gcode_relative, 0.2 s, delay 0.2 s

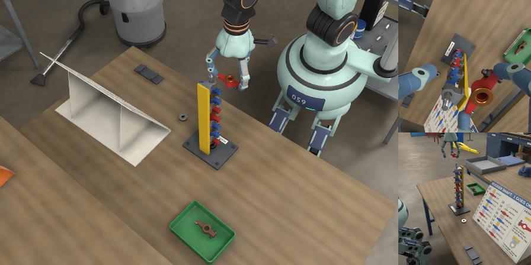R 393 -124 406, 0 1 -100, 99 -12 0, 80, tips 0 -47 147, 42 24 147, -42 23 147. Base. Camera 1076 217 1171, -49 -33 -80, -53 85 -2

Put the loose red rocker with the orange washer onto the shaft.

G91 G1 X-10.7 Y-25.8 Z-8.1 A0.0 B0.1 C-0.2 S64.8
M100 (index) -1.1 -0.3 0.0
